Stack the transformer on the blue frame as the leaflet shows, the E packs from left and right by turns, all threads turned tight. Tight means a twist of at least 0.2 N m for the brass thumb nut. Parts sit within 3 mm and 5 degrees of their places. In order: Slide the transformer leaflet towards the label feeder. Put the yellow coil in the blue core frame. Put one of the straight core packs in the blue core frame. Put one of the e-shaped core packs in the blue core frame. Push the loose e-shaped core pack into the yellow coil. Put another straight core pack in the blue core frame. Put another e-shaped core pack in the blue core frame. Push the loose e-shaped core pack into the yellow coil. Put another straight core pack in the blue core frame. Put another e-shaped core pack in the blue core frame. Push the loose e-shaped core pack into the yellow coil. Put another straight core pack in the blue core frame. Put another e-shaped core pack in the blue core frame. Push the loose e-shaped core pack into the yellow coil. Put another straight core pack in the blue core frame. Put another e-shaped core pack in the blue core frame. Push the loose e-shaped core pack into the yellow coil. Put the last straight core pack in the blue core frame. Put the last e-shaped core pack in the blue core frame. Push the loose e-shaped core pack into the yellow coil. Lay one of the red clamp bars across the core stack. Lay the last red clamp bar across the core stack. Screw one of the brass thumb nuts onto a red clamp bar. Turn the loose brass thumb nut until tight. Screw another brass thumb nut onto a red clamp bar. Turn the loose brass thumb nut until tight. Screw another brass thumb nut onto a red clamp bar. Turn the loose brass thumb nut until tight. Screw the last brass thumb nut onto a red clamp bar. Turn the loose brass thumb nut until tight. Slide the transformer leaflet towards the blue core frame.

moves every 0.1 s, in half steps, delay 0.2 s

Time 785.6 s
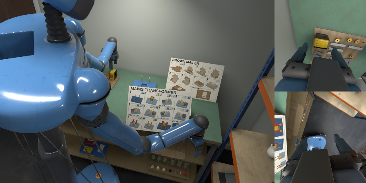C540 R583739408500600500537500407094e508696383 L457733608500600500467500406084e438683531

hold
hold
hold
hold
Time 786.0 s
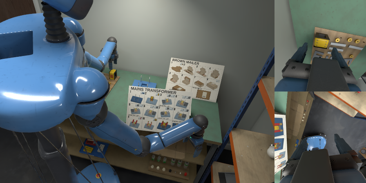C540 R582739408500600500537500407094e508696383 L456734608500600500467500406084e438683531

hold
hold
hold
hold
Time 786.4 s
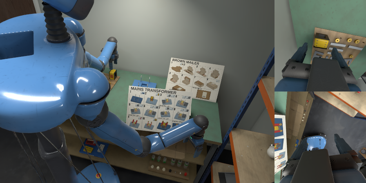C540 R583739408500600500537500407094e508696383 L457733608500600500467500406084e438683531

L497518497
L494538495
L492546493
L494542498
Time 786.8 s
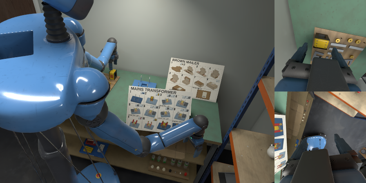C540 R583739408500600500537500407094e508696383 L456735608500600500467500406084e437684530

L496536499
L498530499
L498524499
L500522500
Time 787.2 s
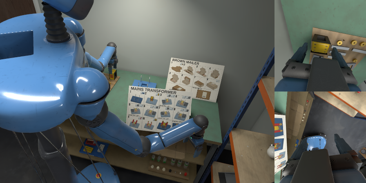C540 R583739408500600500537500407094e508696383 L455745607500600500467500406084e437685529

L500512500
hold
hold
L498500499500500500460
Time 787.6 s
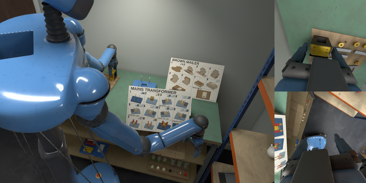C540 R583739408500600500537500407094e508696383 L455749607500600500467500406084e437685529

L500500500500500500460
L500500500500500500460
hold
L500498500500500500460
L500498500500500500490
L500498500500500500490
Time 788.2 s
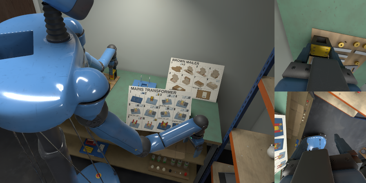C540 R583739408500600500537500407094e508696383 L455749607500600500467500406063e437685529

L500498500500500500490
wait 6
L497498500
hold
hold
hold
L500470500
L501442496
L514434478
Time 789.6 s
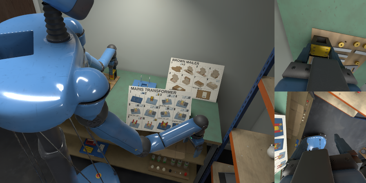C540 R583739408500600500537500407094e508696383 L455749607500600499467499406063e437685529

L528444450501500498500
L546464426501498498500
L561484415501496498500
L579496423
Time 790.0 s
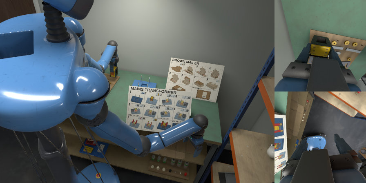C540 R583739408500600500537500407094e508696383 L459737600500600500467500406063e437689525

L592498440500496497500
L602498459501496496500
L607498469501496496500
L610496472501496496500
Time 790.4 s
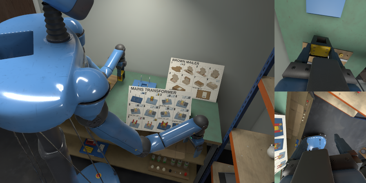C540 R583739408500600500536500407094e508696383 L474737586501600501470501405063e442695514

L607494472501496496500
L606494470501498496500
L604494472501498496500
L591494476503496497500
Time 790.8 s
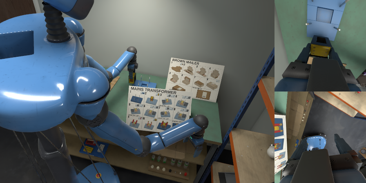C540 R583739408500600500537500407094e508696383 L501737579504600502473503404063e452693513

L571494483503496497500
L547494488
L526492491500500497500
L512494495
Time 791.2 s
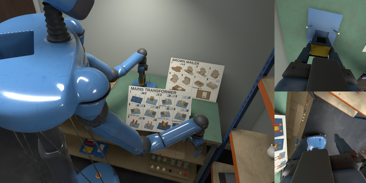C540 R583739408500600500537500407094e508696383 L520737574506600503475504403063e462688513

L508494497
hold
hold
hold
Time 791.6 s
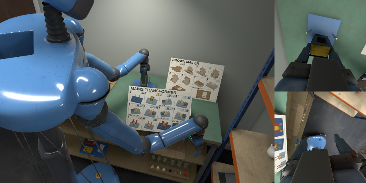C540 R583739408500600500537500407094e508696383 L523737573507600503475504403063e464686513

hold
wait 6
L498494496
hold
hold
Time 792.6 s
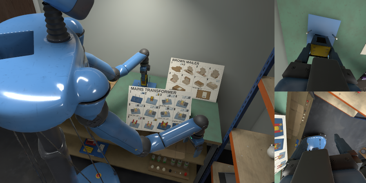C540 R583739408500600500537500407094e508696383 L523737573507600503475504403063e464686513

hold
L500506500
L499516502
L497518500500498500500
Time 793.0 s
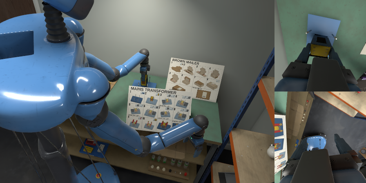C540 R583739408500600500537500407094e508696383 L523737573507600503475505403063e464686513

L498516499
L498510499
L498506499501500498500
L497500497
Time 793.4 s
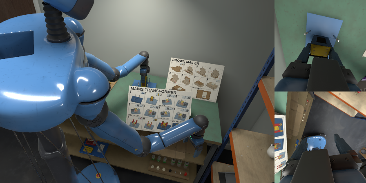C540 R583739408500600500537500407094e508696383 L523743573507600503476504403063e464687513

L494496495
L494494495
L494496495499500502500
L497496497498500506500
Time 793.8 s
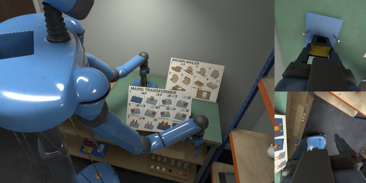C540 R583739408500600500537500407094e508696383 L522744573507600503476505403063e463687512

L501498498495500509500
L503500500494500510500
L503502500495500509500
L501504498498500506500
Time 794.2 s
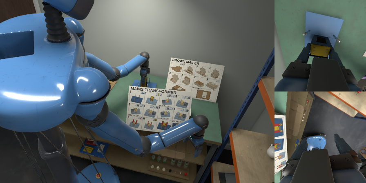C540 R583739408500600500537500407094e508696383 L523744573504600502476502403063e465686513

L501504498
L500506497
L498504499
L498502499
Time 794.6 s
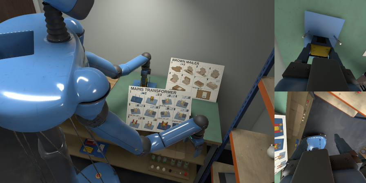C540 R583739408500600500537500407094e508696383 L523746573500600500476500403063e468682515

L498500499
hold
hold
E508502
E531509
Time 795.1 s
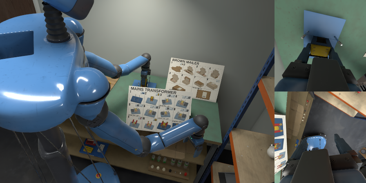C540 R583739408500600500537500407094e508696383 L523748573500600500476500403063e468682515

E564519
E595529
E615535
E617535
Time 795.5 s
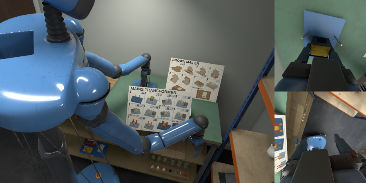C540 R583739408500600500537500407094e508696383 L523748573500600500476500403063e468682515

E601530
L499496498 E569521
hold
hold
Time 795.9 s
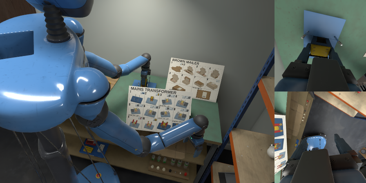C540 R583739408500600500537500407094e508696383 L523748573500600500476500403063e468682515

hold
hold
hold
hold
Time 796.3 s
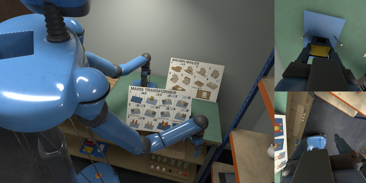C540 R583739408500600500537500407094e508696383 L523748573500600500476500403063e468682515

L500496498500500500515
L500500498
hold
hold
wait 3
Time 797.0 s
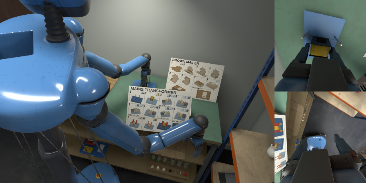C540 R583739408500600500537500407094e508696383 L523748573500600500476500403078e468682516

L498482500
L498456500
L490440501500496500500
L478440505500490500460
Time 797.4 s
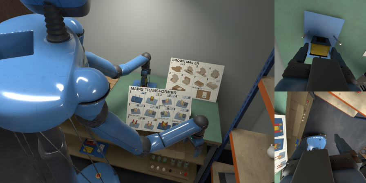C540 R583739408500600500537500407094e508696383 L523745573500600500476500403078e468682515

L461460509500480500460
L445492513498470500460
L436512518498464500460
L432518518500462500466
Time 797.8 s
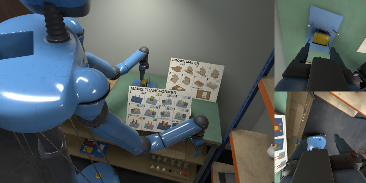C540 R583739408500600500537500407094e508696383 L517735574500600500487500401064e465684515

L432516518500464500500
L431516516500464502500
L431516516500464502500
L433518516500464500500
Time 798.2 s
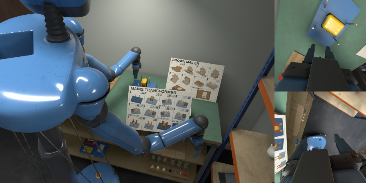C540 R583739408500600500537500407094e508696383 L502738579500600500515500401030e457690514

L434518518500464500500
L432518518500464500500
L432516518500464500500
L431516516500462500500
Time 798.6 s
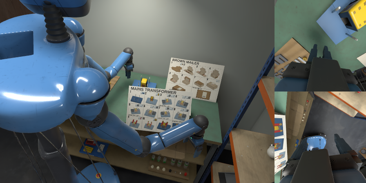C540 R583739408500600500537500407094e508696383 L489742582500600500539500408023e449693514

L433516516500462502500
L434516518500464502500
L434516518500464500500
L431516516500464500500
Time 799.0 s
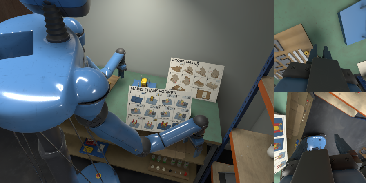C540 R583739408500600500537500407094e508696383 L472746587500600500566500425023e442696513

L431518516500464500500
L434518518500464500500
L437516516500466502500
L441512515500470502500
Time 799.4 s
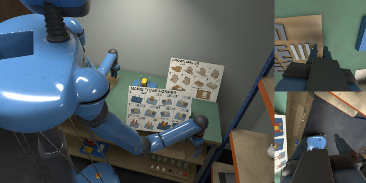C540 R583739408500600500537500407094e508696383 L457750590500600500584499446023e436697514

L455510512500476500500
L471506508502484500500
L482502504502490500500
L488502503500494500500
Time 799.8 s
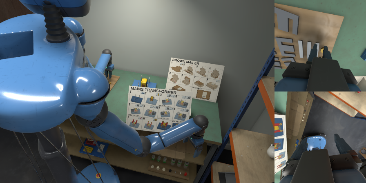C540 R583739408500600500537500407094e508696383 L446753593500600500594500465023e431697515

hold
L498500500
hold
hold
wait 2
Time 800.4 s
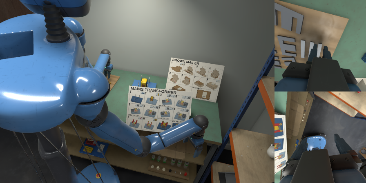C540 R583739408500600500537500407094e508696383 L444753594500600500595500469023e430697515

hold
hold
L500500500
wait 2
L500516500500498500500
L500534500
L500536498
L500530500
L500528500
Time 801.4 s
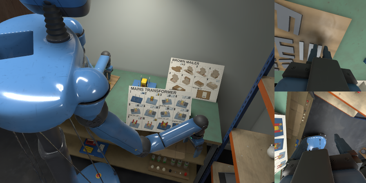C540 R583739408500600500537500407094e508696383 L444758594500600500595500469023e430697515

L500522500
L500512498
hold
L500500500
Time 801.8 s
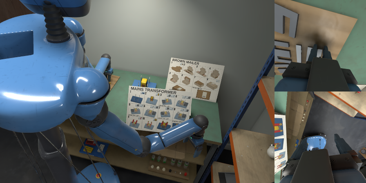C540 R583739408500600500537500407094e508696383 L444764594500600500595500469023e430696516

L500500500500498500477
hold
L500498500
hold
hold
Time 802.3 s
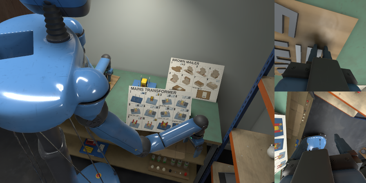C540 R583739408500600500537500407094e508696383 L444764594500600500595500470023e430696516

hold
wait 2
L500472500500502500500
L506446497500508500500
L525442489500526500500
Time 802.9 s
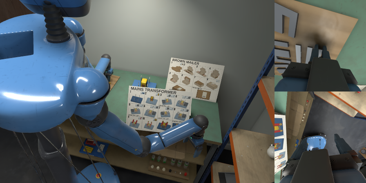C540 R583739408500600500537500407094e508696383 L444764594500600500595500470015e430696516

L548452480500548500500
L563464474500566500500
L571476471500574500500
L575480469500576500500
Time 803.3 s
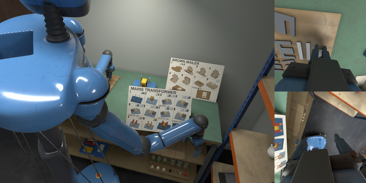C540 R583739408500600500537500407094e508696383 L448754592500600500590500457015e432698513

L575482469502576500500
L573482469502576500500
L573480471500578500500
L573480471500578502500
